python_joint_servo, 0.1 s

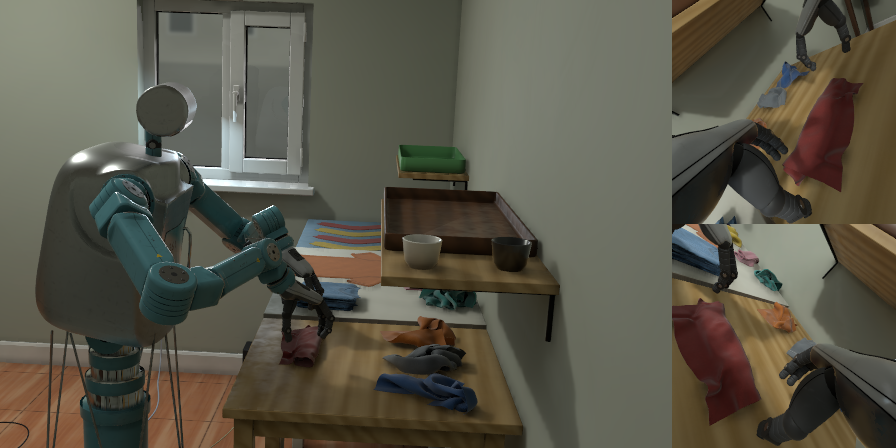R joints 63 54 -65 125 42 -66 44, 488 -166 84, 4 2 -100, 90 43 4, 63, tips 15 8 125, 21 85 126, 4 85 125. L joints 47 35 -52 130 30 -86 39, 450 94 77, 2 -1 -100, -89 47 -2, 67, tips 15 -6 125, 21 -87 126, 4 -88 125. Torso joints 225. Base. Camera 613 -1930 710, -4 98 -21, 100 4 4
right.servo_j([1.094, 0.948, -1.138, 2.189, 0.727, -1.146, 0.766])
right.gripper.move(0.063)
right.move_thumb(0.015, 0.008, 0.125)
right.move_index(0.021, 0.085, 0.126)
right.move_middle(0.004, 0.085, 0.125)
left.servo_j([0.816, 0.615, -0.906, 2.262, 0.515, -1.493, 0.681])
left.gripper.move(0.067)
left.move_thumb(0.015, -0.006, 0.125)
left.move_index(0.021, -0.087, 0.126)
left.move_middle(0.004, -0.088, 0.125)
torso.move(0.225)
base.move(0.000, 0.000, 0.000)

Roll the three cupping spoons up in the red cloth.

right.servo_j([1.076, 0.865, -1.146, 2.191, 0.620, -1.279, 0.921])
right.move_index(0.021, 0.086, 0.126)
right.move_middle(0.004, 0.086, 0.125)
left.servo_j([0.833, 0.540, -0.912, 2.192, 0.436, -1.560, 0.766])
left.gripper.move(0.066)
left.move_index(0.021, -0.087, 0.125)
